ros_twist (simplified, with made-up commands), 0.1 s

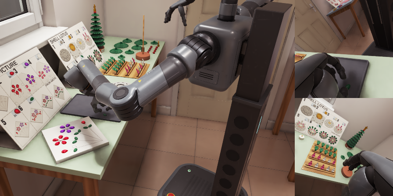R 419 -299 1096, 0 1 -100, 100 0 0, 96, tips 17 -13 122, 29 106 123, 6 107 125, -18 107 121. L 456 284 792, -7 2 -100, 32 95 0, 7, tips 17 -30 107, 25 -63 109, 6 -44 75, -13 -40 67. Camera -252 1021 1455, 46 -73 -50, -83 -55 3

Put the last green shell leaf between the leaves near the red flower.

right_twist: {linear: {x: 0.001, y: 0.001, z: 0.000}, angular: {x: 0.00, y: 0.00, z: 0.00}}
right_gripper: {position: 0.096}
right_thumb: {thumb_x: 0.000, thumb_y: 0.000, thumb_z: 0.000}
right_index: {index_x: 0.000, index_y: 0.000, index_z: 0.000}
right_middle: {middle_x: 0.000, middle_y: 0.000, middle_z: 0.000}
right_ring: {ring_x: 0.000, ring_y: 0.000, ring_z: 0.000}
left_twist: {linear: {x: 0.012, y: -0.027, z: -0.019}, angular: {x: 0.01, y: 0.00, z: -0.36}}
left_gripper: {position: 0.007}
left_thumb: {thumb_x: 0.000, thumb_y: 0.000, thumb_z: 0.000}
left_index: {index_x: 0.000, index_y: 0.000, index_z: 0.000}
left_middle: {middle_x: 0.000, middle_y: 0.000, middle_z: 0.000}
left_ring: {ring_x: 0.000, ring_y: 0.000, ring_z: 0.000}
